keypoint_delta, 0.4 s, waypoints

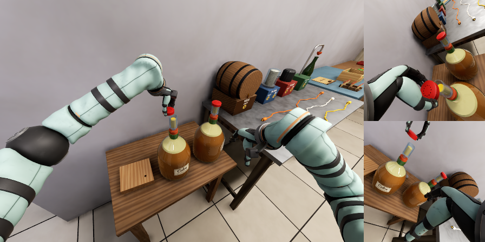R 197 345 276, 0 100 0, -17 0 99, 81, tips 13 -10 103, 18 89 104, 3 90 105. L -47 295 439, 0 100 -1, -32 -1 -95, 40, tips 13 -10 104, 18 -63 105, 3 -63 105. Base. Camera 1386, 1 63 78, 100 -2 0

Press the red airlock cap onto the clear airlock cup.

R500500500499500500499500500 L518512507505501515495500487t500482498i499512497m501506498 B500500500
